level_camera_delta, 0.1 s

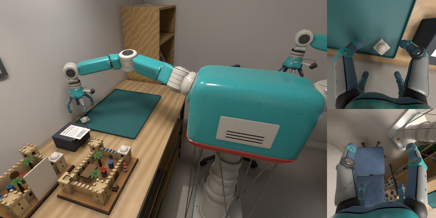R 652 371 862, 0 100 0, -96 0 27, 126, tips 0 -73 123, 72 0 123, 0 72 123, -72 0 123. L -453 532 828, 0 100 -1, 64 -1 -77, 101, tips 0 57 123, 56 0 123, 0 -57 123, -57 0 123. Base. Camera 632, 1 54 84, 100 -1 0

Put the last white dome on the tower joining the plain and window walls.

R500500500 L500500500500500500487t500495500i488500500m500511500r512500500 B500500500
